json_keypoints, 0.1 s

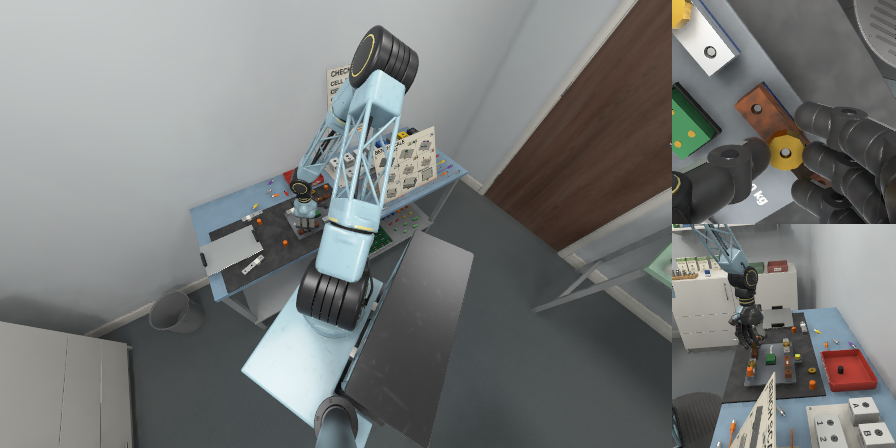R 396 -336 86, 0 0 -100, -36 93 0, 21, tips 0 -21 176, 30 16 177, 0 23 179, -30 17 177. Base. Camera -25 140 967, 28 -50 -82, -87 -49 0
{"arm": {"points": [395.9, -335.7, 206.4, 403.6, -355.2, 86.4, 388.9, -316.5, 86.3], "thumb": [0.0, -21.4, 175.5], "index": [30.3, 15.7, 177.3], "middle": [0.0, 23.2, 178.6], "ring": [-30.3, 17.2, 177.3]}, "base": [0.0, 0.0, 0.000]}

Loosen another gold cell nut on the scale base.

{"arm": {"points": [396.9, -335.4, 204.1, 406.2, -345.0, 84.1, 388.3, -326.0, 84.1], "thumb": [0.0, -16.8, 174.7], "index": [30.3, 15.8, 177.3], "middle": [0.0, 17.1, 176.8], "ring": [-30.3, 17.4, 177.2]}, "base": [0.1, 0.0, 0.000]}
